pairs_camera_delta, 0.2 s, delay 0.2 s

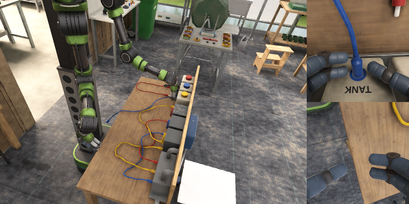R -354 269 1162, 15 76 63, 92 12 -38, 30, tips 0 -24 130, 12 23 131, -12 24 131. L 176 -30 1596, 13 79 59, 41 -59 69, 26, tips 0 22 129, 12 -21 130, -12 -21 130. Base. Camera 1895, 8 -74 -67

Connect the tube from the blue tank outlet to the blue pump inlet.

R: position x=-63 y=-18 z=+93 rotation rx=+18.7 ry=+12.8 rz=-0.2 grip=+1 thumb thumb_x=+0 thumb_y=+0 thumb_z=+0 index index_x=+0 index_y=+0 index_z=+0 middle middle_x=+0 middle_y=+1 middle_z=+0 | L: position x=-26 y=-28 z=-11 rotation rx=-0.3 ry=+1.1 rz=-1.2 grip=+5 thumb thumb_x=+0 thumb_y=+3 thumb_z=+1 index index_x=+0 index_y=-2 index_z=+0 middle middle_x=+0 middle_y=-3 middle_z=+0 | base forward=+0 left=+0 turn_left=+0.0
